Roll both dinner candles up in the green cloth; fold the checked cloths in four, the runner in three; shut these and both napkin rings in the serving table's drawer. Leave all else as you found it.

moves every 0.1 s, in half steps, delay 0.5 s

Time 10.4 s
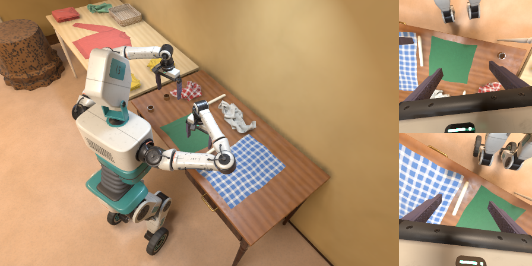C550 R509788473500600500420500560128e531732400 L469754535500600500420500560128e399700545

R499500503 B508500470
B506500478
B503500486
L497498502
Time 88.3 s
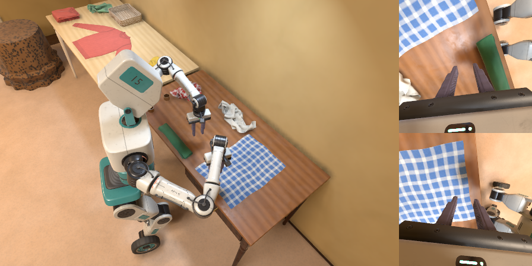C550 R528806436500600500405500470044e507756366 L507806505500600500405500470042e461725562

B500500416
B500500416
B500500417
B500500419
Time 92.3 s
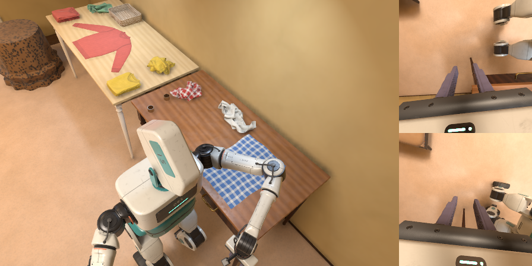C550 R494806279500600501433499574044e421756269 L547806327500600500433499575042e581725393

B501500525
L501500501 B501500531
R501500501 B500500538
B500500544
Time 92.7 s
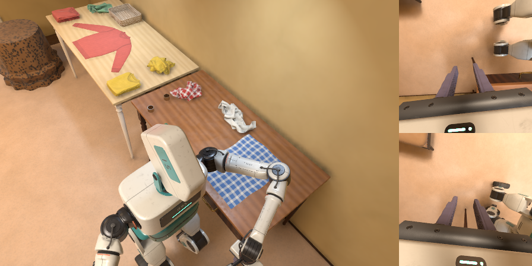C550 R497805276500600501433500574044e425756266 L550806324500600500433500574042e584725390

B500500550
B500500556
B500500561
B500500566
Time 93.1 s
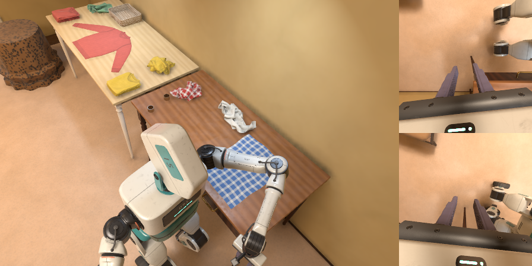C550 R507806279500600501427500568044e438756262 L556806332500600500427500568042e583725402

L501500502 B500500570
B500500573
R501500502 B500500576
B500500579
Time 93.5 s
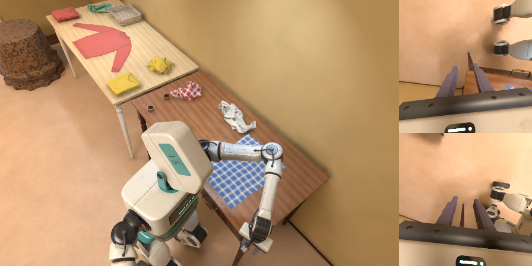C550 R522806286500600501418500558044e454756260 L563806345500600500418500558042e581725416

B500500582
L498500501500498500500 B500500583
B500500584
B500500584
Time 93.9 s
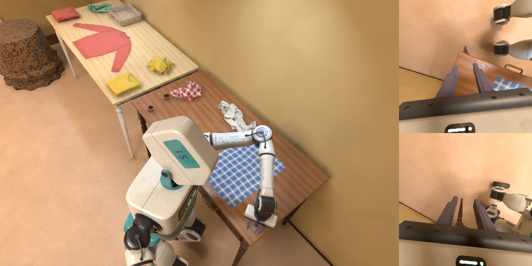C550 R543806301500600500408500539044e481756261 L571806367500600500408500540042e573725441

B500500583
B500500582
B500500581
B500500579
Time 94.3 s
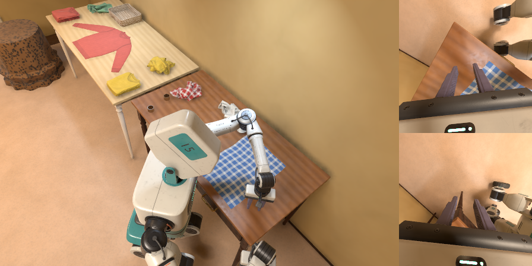C550 R565806327500600500401499512044e521756273 L573806398500600500401500512042e553725472

B500500576
B500500573
B500500569
B500500565
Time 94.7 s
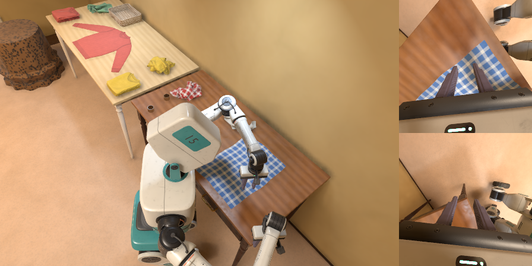C550 R578806354499600500401499487044e549756291 L568806425500600500401500486042e530725492

B500500560
B500500554
R501500498 B500500548
L503500499 B500500543
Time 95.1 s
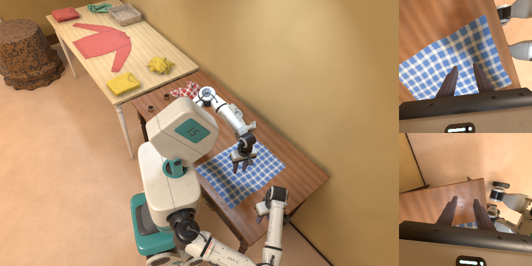C550 R583806378499600500406499467044e565756308 L560806446500600500406500467042e512725502

B500500537
B500500530
B500500523
B500500516
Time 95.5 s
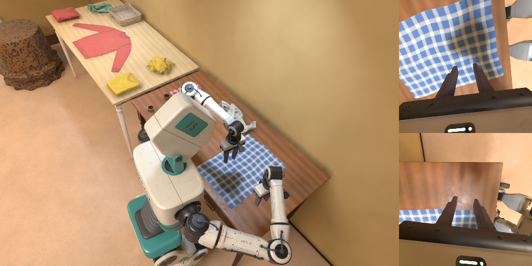C550 R584806401499600500413500450044e579756328 L548806462500600500413500450042e491725509

R501500498 L501500498500502500500 B500500509
hold
hold
hold
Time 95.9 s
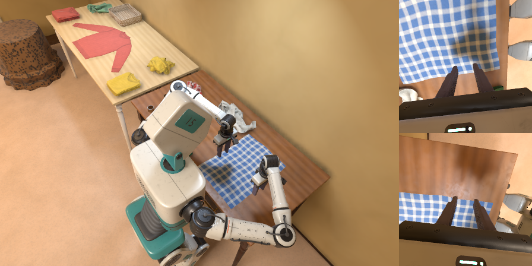C550 R582806414500600500420500441044e585756341 L540806472500600500420500440042e477725512

hold
R512522527 L518522519
R524544554 L536542538
R527552563 L543550546
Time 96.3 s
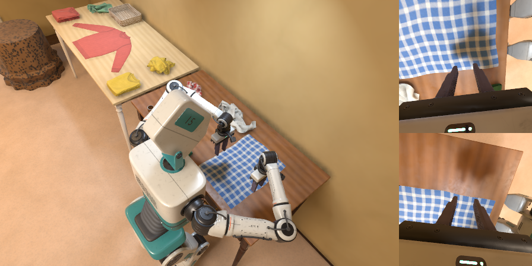C550 R582806418500600500421500438044e587756345 L537806474500600500421500438042e474725512

R525548557 L540546540
R522542550 L535542537
R520540546 L532542534
R517540541 L527538528
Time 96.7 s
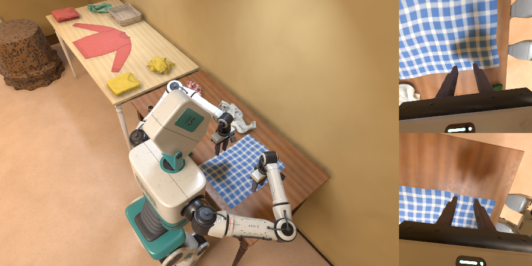C550 R583807420500600500421500438044e587756347 L539808475500600500421500439042e475726512

R514536534 L521534521
R510532523 L515532517
R508530516 L511530511
R503526510 L507526508
